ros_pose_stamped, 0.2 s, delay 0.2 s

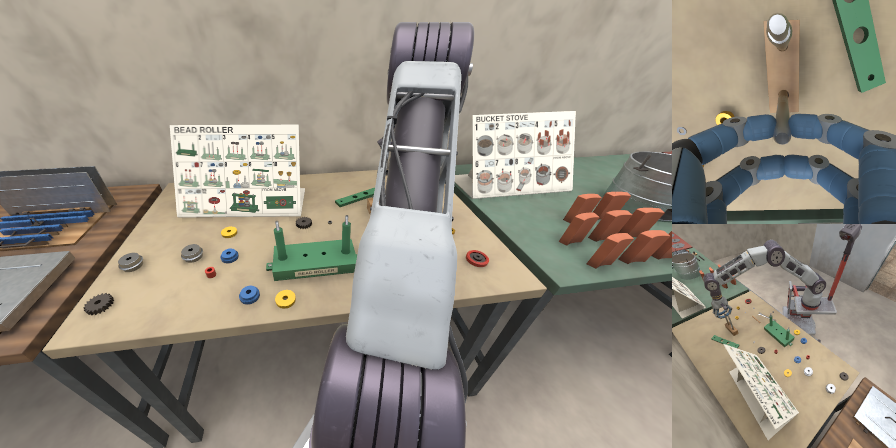R 555 -658 119, 0 0 -100, 67 -74 0, 7, tips 18 -12 130, 18 11 130, -18 5 129, -18 -5 129. Head -56 37. Camera 283 118 530, 45 -66 -60, -82 -57 0
pose: {position: {x: 0.5548, y: -0.6579, z: 0.1194}, orientation: {x: 0.932, y: 0.362, z: -0.003, w: 0.000}}
gripper: {position: 0.0066}
thumb: {thumb_x: 0.0184, thumb_y: -0.0118, thumb_z: 0.1301}
index: {index_x: 0.0184, index_y: 0.0108, index_z: 0.1301}
middle: {middle_x: -0.0184, middle_y: 0.0053, middle_z: 0.1287}
ring: {ring_x: -0.0184, ring_y: -0.0052, ring_z: 0.1289}
head: {pan: -0.969, tilt: 0.646}

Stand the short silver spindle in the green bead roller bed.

pose: {position: {x: 0.5545, y: -0.6576, z: 0.1607}, orientation: {x: 0.932, y: 0.362, z: -0.002, w: 0.000}}
gripper: {position: 0.0000}
thumb: {thumb_x: 0.0184, thumb_y: 0.0007, thumb_z: 0.1224}
index: {index_x: 0.0184, index_y: -0.0097, index_z: 0.1170}
middle: {middle_x: -0.0184, middle_y: -0.0117, middle_z: 0.1177}
ring: {ring_x: -0.0184, ring_y: 0.0113, ring_z: 0.1175}
head: {pan: -0.966, tilt: 0.646}
